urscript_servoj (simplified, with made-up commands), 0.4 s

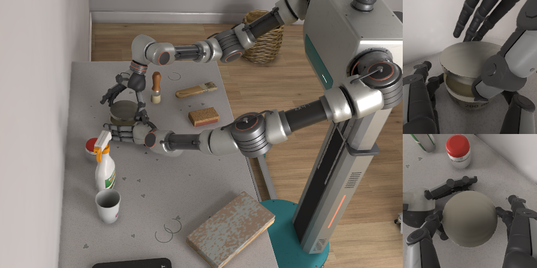R joints 44 7 -34 73 38 -79 74, 747 -102 80, 34 37 -87, 74 -67 0, 98, tips 0 -60 146, 23 78 145, 0 56 147, -23 78 145. L joints 63 4 -101 36 -142 -19 -55, 744 -90 24, 61 -75 -26, -79 -61 -8, 93, tips 0 60 145, 23 -78 145, 0 -50 147, -23 -83 144. Torso joints 858. Base. Camera 783 1153 1193, -18 -70 -69, -98 15 10
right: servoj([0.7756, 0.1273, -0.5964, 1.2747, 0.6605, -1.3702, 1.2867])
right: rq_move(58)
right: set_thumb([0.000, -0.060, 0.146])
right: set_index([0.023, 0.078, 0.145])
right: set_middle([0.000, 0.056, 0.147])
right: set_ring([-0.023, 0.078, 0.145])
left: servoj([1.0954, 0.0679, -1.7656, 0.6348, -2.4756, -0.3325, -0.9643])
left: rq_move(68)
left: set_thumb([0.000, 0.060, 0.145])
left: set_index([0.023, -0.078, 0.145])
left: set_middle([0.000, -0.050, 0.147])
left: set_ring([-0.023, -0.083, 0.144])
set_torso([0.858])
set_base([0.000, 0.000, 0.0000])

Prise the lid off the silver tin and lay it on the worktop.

right: servoj([0.7687, 0.1802, -0.5644, 1.2963, 0.6101, -1.4110, 1.3516])
right: rq_move(87)
right: set_thumb([0.000, -0.040, 0.147])
right: set_middle([0.000, 0.024, 0.146])
left: servoj([1.0942, 0.0670, -1.7635, 0.6343, -2.4761, -0.3313, -0.9698])
left: rq_move(60)
left: set_thumb([0.000, 0.062, 0.145])
left: set_index([0.023, -0.079, 0.145])
left: set_middle([0.000, -0.053, 0.147])
left: set_ring([-0.023, -0.084, 0.143])
